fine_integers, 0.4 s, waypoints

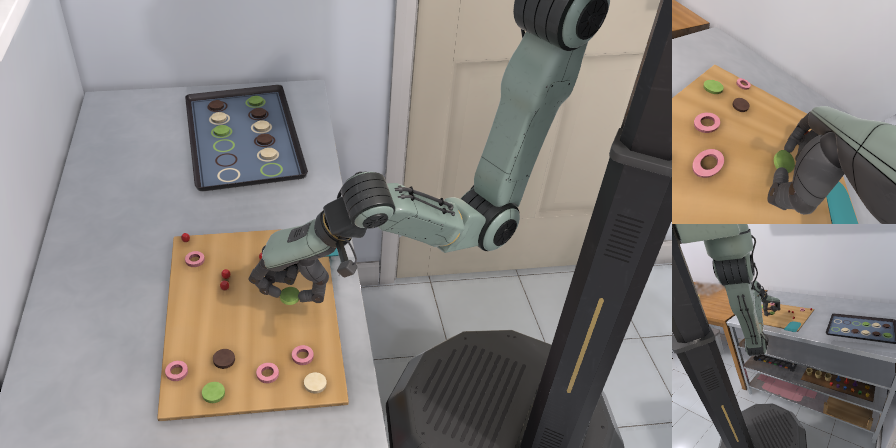R 362 391 846, 2 1 -100, 96 27 2, 17, tips 22 31 129, 23 80 131, 8 53 85, -14 49 75. Base. Camera -112 1126 1796, 35 -66 -67, -89 -46 0
36228,39074,84649,18867,24971,261,1653,2224,3066,12869,2298,8002,13056,778,5257,8463,-1351,4873,7525,0,0,0

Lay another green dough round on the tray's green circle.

46973,28777,84817,18968,24873,260,1536,2215,3066,12784,2289,7877,12958,775,5254,8523,-1352,4872,7499,-1,-1,-3
